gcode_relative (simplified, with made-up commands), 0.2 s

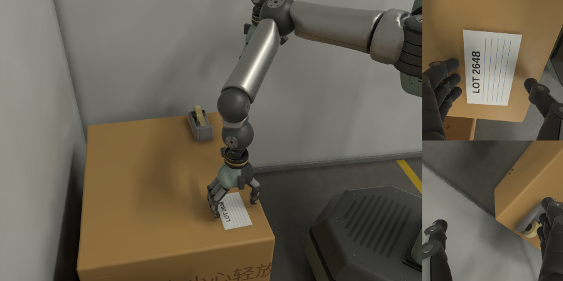R 555 72 739, 0 0 -100, 0 100 0, 126, tips 0 -75 145, 23 74 147, 0 74 147, -23 74 147. L 373 469 547, 0 0 -100, -63 -77 0, 90, tips 0 55 145, 23 -53 147, 0 -53 147, -23 -53 147. Camera -49 1143 1362, 47 -64 -60, -80 -60 0

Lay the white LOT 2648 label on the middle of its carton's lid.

T2 G91 G1 X-0.7 Y0.8 Z-4.1 A0.0 B0.0 C0.0 S90.9
